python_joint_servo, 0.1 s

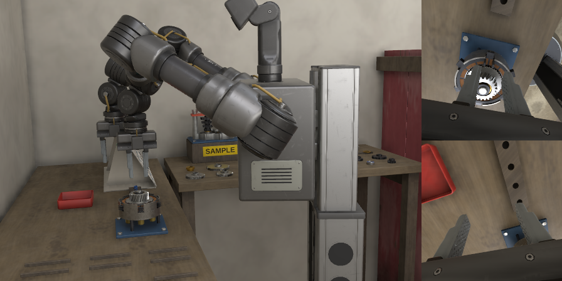R joints 127 24 -126 104 -63 27 66, 526 -222 982, 0 0 -100, -99 -17 0, 66. L joints 123 -13 -110 95 -60 30 126, 427 -82 967, 0 0 -100, -96 -27 0, 31. Torso joints 654. Base. Camera 113 1276 1293, 7 -98 -17, -100 -7 -3
right.servo_j([2.214, 0.425, -2.204, 1.816, -1.106, 0.479, 1.144])
right.gripper.move(0.066)
left.servo_j([2.149, -0.219, -1.914, 1.658, -1.039, 0.523, 2.194])
left.gripper.move(0.031)
torso.move(0.654)
base.move(0.000, 0.000, 0.000)

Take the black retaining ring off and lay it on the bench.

right.servo_j([2.213, 0.425, -2.204, 1.814, -1.106, 0.480, 1.145])
left.servo_j([2.132, -0.220, -1.925, 1.657, -1.035, 0.507, 2.191])
base.move(0.000, 0.000, -0.001)
